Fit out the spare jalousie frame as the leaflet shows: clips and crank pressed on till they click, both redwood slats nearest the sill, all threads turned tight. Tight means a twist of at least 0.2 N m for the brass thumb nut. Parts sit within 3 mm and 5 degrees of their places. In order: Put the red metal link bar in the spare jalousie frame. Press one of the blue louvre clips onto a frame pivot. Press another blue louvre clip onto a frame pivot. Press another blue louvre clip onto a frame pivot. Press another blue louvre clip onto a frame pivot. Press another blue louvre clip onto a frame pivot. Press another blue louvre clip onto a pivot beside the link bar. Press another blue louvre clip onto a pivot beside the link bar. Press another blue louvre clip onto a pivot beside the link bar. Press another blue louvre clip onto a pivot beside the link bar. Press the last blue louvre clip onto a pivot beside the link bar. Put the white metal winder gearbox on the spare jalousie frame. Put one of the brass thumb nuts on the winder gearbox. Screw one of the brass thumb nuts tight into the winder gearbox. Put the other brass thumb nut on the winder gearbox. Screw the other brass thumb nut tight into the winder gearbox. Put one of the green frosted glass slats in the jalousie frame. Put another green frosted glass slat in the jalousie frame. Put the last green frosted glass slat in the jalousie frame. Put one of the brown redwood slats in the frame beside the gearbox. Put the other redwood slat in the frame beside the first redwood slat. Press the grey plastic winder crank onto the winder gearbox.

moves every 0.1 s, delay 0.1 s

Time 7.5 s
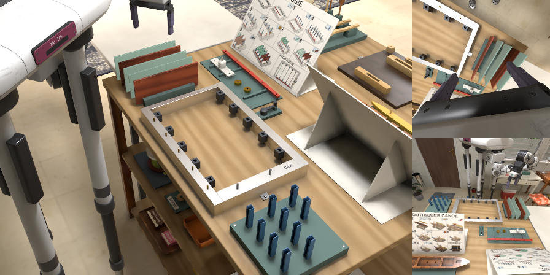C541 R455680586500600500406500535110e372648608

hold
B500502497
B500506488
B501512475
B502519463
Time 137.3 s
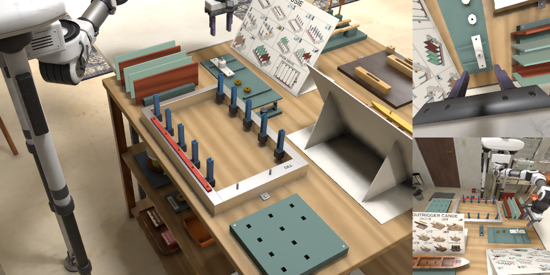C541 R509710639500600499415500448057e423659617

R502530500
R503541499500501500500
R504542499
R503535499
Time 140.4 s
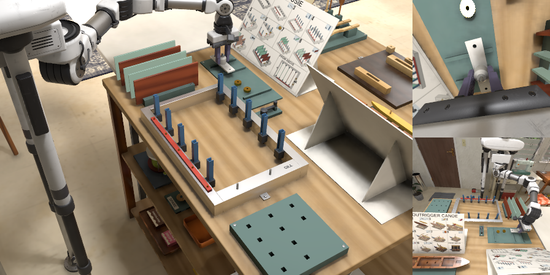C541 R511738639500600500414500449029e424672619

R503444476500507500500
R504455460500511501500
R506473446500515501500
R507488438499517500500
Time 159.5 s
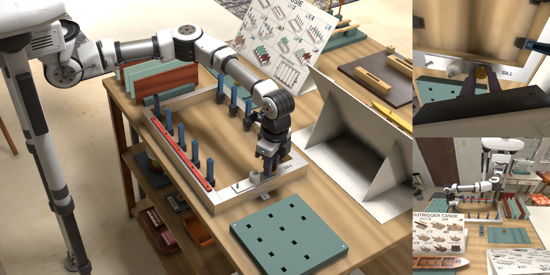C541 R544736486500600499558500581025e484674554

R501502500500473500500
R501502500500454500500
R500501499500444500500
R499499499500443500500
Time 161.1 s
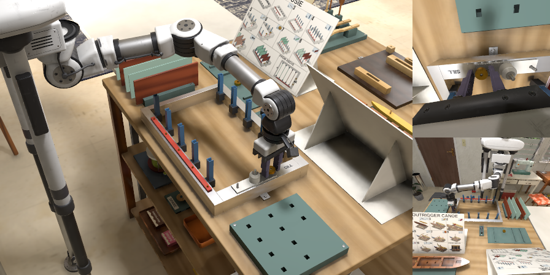C541 R544737486500600499429500429034e484669553

R500500500500443500500
R500500500500443500500
R500500500500443500500
R500500500500443500500
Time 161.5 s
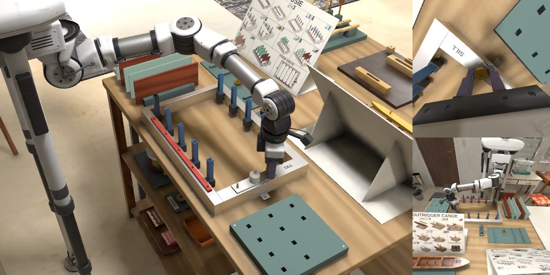C541 R544737486500600499505499400034e484667552

R500500500500443500500
R500500500500443500500
R500500500500443500500
R500500500500445500466
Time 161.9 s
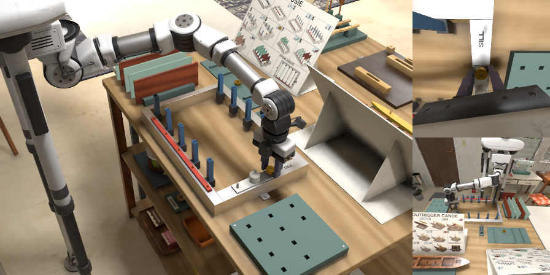C541 R544737486501600499577499436034e484664551

R500500500500456500500
R500500500500470500500
R500500500500485500500
hold
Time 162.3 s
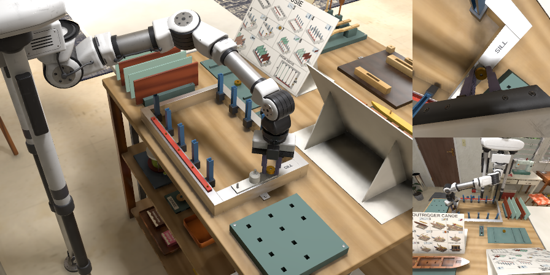C541 R544737486501600500599499488023e483662551

hold
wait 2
R500500500500522500500
R500500500500544500500
R500500499500554500500
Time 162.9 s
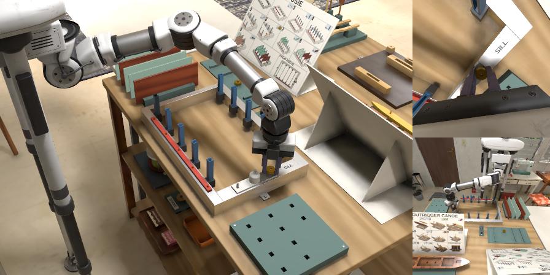C541 R544737486501600500598499478023e483662551

R500500499500555500500
R500500499499555500500
R500500500499555500500
R500500500500556500500
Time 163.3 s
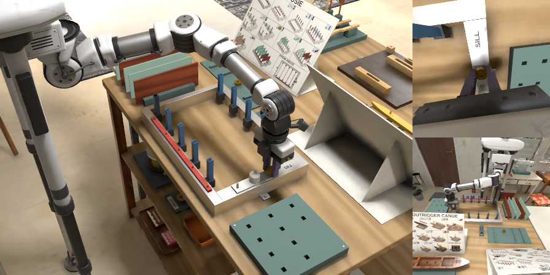C541 R544737486500600499553499415023e484665552

R500500500500556500500
R500500500500555500500
R500499500500555500500
R500499500500555500500
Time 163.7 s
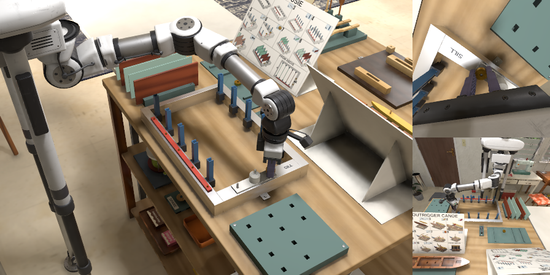C541 R544737486500600499474500403023e484667552

R500499500500555500500
R500499500500555500500
R500499500500555500500
R500499500500555500500
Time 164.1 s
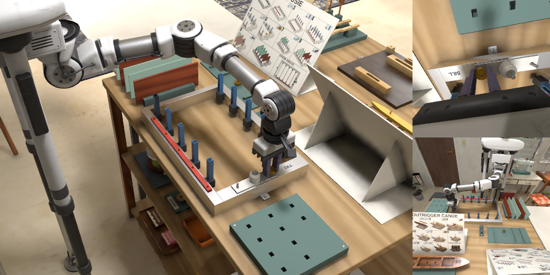C541 R544737486500600499413500451023e484670553

R500499500500555500500
R500499500500555500500
R500499500500556500500
R500499500500556500500
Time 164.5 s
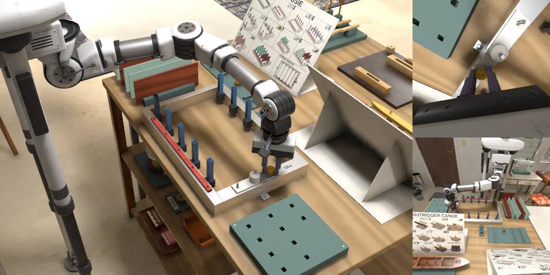C541 R544737486500600500404500529023e484671553

R500499500500555499500
R501499500500555499500
R501499500500555500500
R501499500500555500500
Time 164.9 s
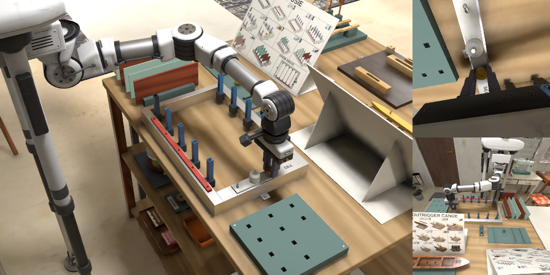C541 R544737486500600500455500589023e484673553

R501499500500555500500
R501499500500555499500
R501499500500552499500
R501499500500533500500
